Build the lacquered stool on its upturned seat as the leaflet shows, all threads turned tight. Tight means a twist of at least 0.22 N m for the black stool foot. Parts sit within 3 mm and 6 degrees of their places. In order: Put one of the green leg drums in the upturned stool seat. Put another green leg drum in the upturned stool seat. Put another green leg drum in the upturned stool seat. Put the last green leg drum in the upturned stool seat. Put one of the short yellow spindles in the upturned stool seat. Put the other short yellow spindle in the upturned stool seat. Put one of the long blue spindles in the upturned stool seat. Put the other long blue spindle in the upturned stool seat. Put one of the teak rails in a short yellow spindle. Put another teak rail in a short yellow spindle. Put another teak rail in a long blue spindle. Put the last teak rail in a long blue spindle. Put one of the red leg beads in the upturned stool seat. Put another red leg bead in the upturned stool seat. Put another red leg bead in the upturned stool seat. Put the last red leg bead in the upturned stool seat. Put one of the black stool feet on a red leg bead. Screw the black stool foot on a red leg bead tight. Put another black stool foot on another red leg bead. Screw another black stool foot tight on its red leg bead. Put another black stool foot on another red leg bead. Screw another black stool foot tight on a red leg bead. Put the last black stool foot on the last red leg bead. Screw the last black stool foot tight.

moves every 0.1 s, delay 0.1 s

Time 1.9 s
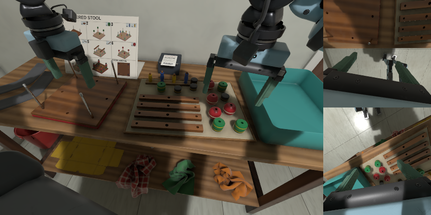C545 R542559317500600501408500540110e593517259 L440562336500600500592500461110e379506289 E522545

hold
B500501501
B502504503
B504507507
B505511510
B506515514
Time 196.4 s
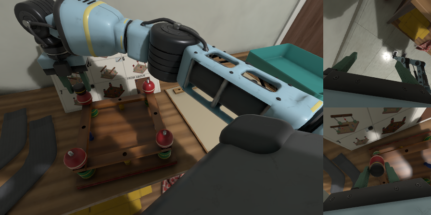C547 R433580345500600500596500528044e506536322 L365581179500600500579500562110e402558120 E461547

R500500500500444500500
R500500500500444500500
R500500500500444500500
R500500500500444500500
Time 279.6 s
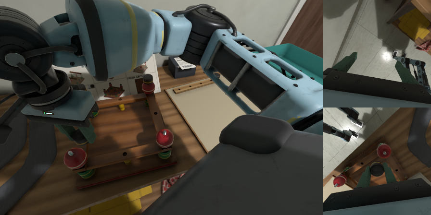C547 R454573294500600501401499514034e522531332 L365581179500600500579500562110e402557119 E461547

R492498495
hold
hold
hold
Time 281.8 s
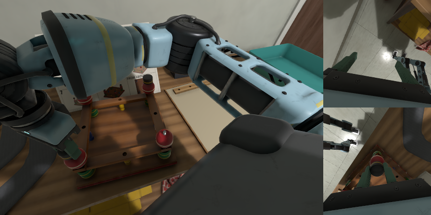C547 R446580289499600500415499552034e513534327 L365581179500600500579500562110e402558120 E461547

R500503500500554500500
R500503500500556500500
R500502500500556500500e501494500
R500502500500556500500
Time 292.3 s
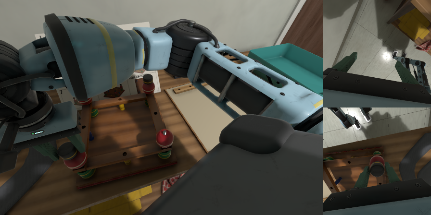C547 R446580289499600500410499457044e513537327 L365581179500600500579500562110e402557119 E461547

R500500500500449500500
R500500500500468501500
hold
R500500500500498500500
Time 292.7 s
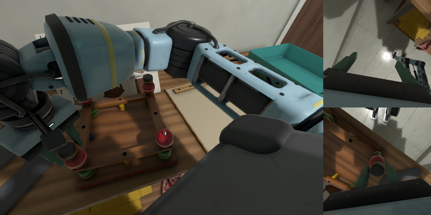C547 R446580289499600500458499409044e514537328 L365581179500600500579500562110e402557119 E461547

R500500500500500500460
R500500500500500500460
R500500500500500500460
hold
hold
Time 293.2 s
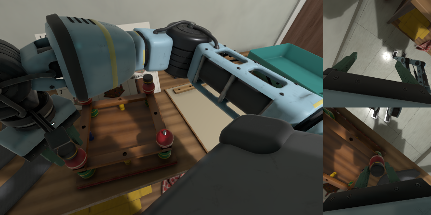C547 R446580289499600500459499409044e514537327 L365581179500600500579500562110e402557119 E461547

R500500500500501500460
hold
hold
R500500500501503500500
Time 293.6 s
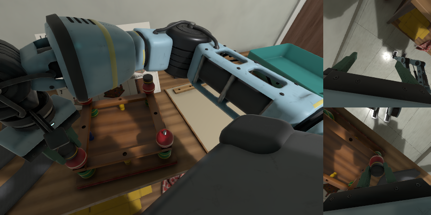C547 R446580289499600499458499409035e514537327 L365581179500600500579500562110e402557120 E461547

R500500500500522500500
R500500500500544499500
R500500500500554499500
R500500500500555500500
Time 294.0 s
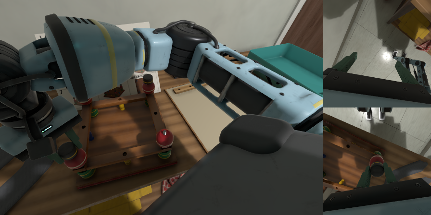C547 R446580289499600500424499435035e513537327 L365581179500600500579500562110e402557119 E461547

R500500500500556500500e501493500
R500500500500555500500
R500500500500556500500
R500500500499556500500
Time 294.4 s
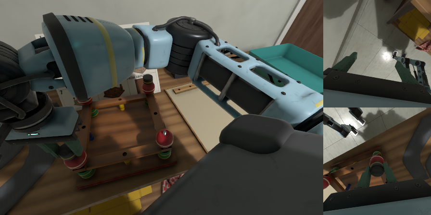C547 R446581289499600500400499502035e514535327 L365581179500600500579500562110e402558119 E461547

R500500500499556500500
R500500500499555500500
R500500500500556500500
R500500500500556499500
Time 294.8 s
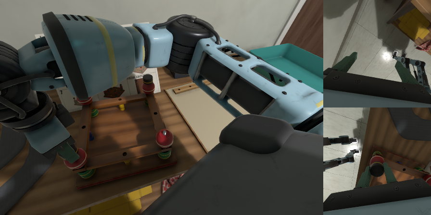C547 R446581289499600500434499575035e514534327 L365581179500600500579500562110e402558119 E461547

R500499500499556500500
R500499500499556500500e501494500
R500499500499555500500
R500499500499556500500
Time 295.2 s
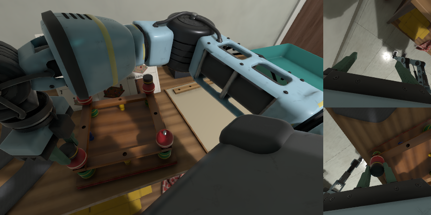C547 R446580289499600500512500599035e514532327 L365581179500600500579500562110e402557119 E461547

R500499500499556500500
R500499500499556500500
R500499500499556500500e502492500
R500499500499555500500
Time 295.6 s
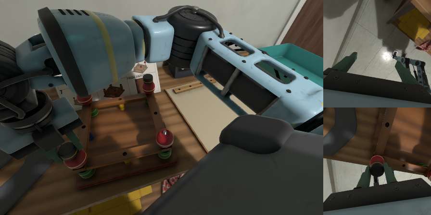C547 R446580289499600500587501549035e514529327 L365581179500600500579500562110e402557119 E461547

R500499500499555500500
R500499500499551500500
R500499500500532500500
R500499500500512500500
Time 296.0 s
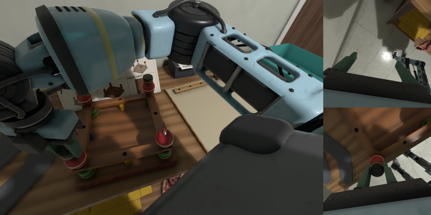C547 R446580289499600500597501476035e515527327 L365581179500600500579500562110e402557119 E461547

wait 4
R500498500
hold
hold
R500498500500500500510
R500498500500500500509
